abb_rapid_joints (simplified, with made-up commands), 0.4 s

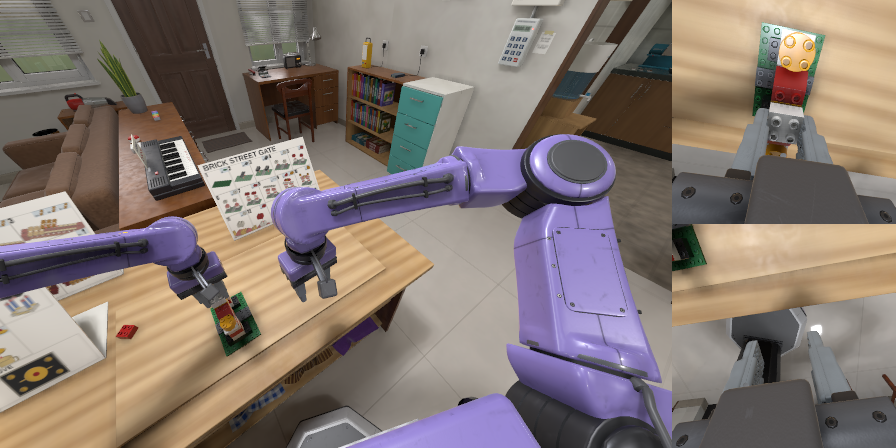R joints 122 28 74 115 -36 -94 87, 379 -34 241, 0 0 -100, 37 -93 0, 45. L joints 136 39 37 114 -43 -71 92, 460 198 162, 0 0 -100, 37 -93 0, 31. Torso joints 713. Base. Camera 128 -21 672, 69 -18 -70, -25 -97 0
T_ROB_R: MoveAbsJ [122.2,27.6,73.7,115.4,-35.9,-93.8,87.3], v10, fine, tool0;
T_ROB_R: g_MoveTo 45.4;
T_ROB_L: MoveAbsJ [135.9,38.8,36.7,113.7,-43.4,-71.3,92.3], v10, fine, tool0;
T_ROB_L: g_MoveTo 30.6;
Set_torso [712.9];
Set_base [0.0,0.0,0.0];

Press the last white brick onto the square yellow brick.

T_ROB_R: MoveAbsJ [121.9,27.4,73.6,114.9,-35.9,-93.9,87.0], v10, fine, tool0;
T_ROB_L: MoveAbsJ [133.5,38.8,36.9,113.2,-45.4,-69.9,92.3], v30, fine, tool0;
T_ROB_L: g_MoveTo 0.5;
